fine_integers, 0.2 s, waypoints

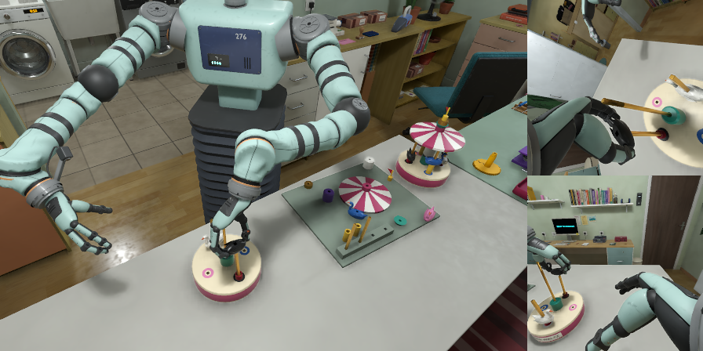R 646 -121 200, -35 62 -70, 88 47 -2, 81, tips 13 -10 103, 18 89 104, 3 90 105. L 613 142 171, 14 28 -95, -75 66 8, 44, tips 13 -11 105, 20 -68 105, 5 -67 105. Base. Camera 1002 263 711, -75 -12 -65, -18 98 2
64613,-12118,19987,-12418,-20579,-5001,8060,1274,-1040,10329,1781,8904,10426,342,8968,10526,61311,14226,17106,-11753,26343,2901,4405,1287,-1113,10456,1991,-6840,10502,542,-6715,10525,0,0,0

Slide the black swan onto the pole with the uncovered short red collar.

64601,-12097,20006,-12427,-20589,-4995,8060,1258,-1031,10331,1785,8896,10429,337,8961,10529,61394,14169,16644,-11706,26166,2862,2914,1289,-1834,10441,1919,-6407,10462,556,-6330,10388,-4,-1,0
